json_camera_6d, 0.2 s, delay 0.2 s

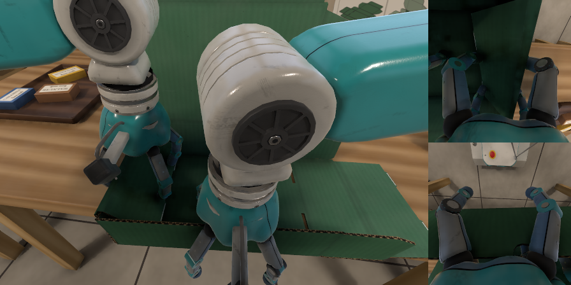R 25 124 278, 0 71 70, -65 -54 54, 109, tips 0 -62 124, 61 0 123, 0 61 124, -62 0 124. L -105 47 320, -10 74 67, -74 40 -55, 76, tips 0 44 123, 44 0 123, 0 -45 123, -44 0 123. Base. Head 7 42. Camera 1050, 0 -75 -67
{"right": {"position": [0.025, 0.124, 0.278], "rotation": [-0.764, 0.455, -0.457, -0.645, -0.538, 0.543], "gripper": 0.109, "thumb": [0.000, -0.062, 0.124], "index": [0.061, 0.000, 0.123], "middle": [0.000, 0.061, 0.124], "ring": [-0.062, 0.000, 0.124]}, "left": {"position": [-0.105, 0.047, 0.320], "rotation": [0.669, 0.544, -0.507, -0.737, 0.397, -0.547], "gripper": 0.076, "thumb": [0.000, 0.044, 0.123], "index": [0.044, 0.000, 0.123], "middle": [0.000, -0.045, 0.123], "ring": [-0.044, 0.000, 0.123]}, "base": [0.000, 0.000, 0.000], "head": [0.122, 0.731]}

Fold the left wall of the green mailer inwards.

{"right": {"position": [0.029, 0.135, 0.288], "rotation": [-0.758, 0.433, -0.488, -0.653, -0.509, 0.561], "gripper": 0.113, "thumb": [0.000, -0.062, 0.124], "index": [0.061, 0.000, 0.124], "middle": [0.000, 0.064, 0.124], "ring": [-0.059, 0.000, 0.125]}, "left": {"position": [-0.131, 0.059, 0.335], "rotation": [0.660, 0.587, -0.469, -0.729, 0.351, -0.588], "gripper": 0.075, "thumb": [0.000, 0.044, 0.124], "index": [0.044, 0.000, 0.124], "middle": [0.000, -0.045, 0.124], "ring": [-0.044, 0.000, 0.123]}, "base": [0.000, 0.000, 0.000], "head": [0.122, 0.731]}
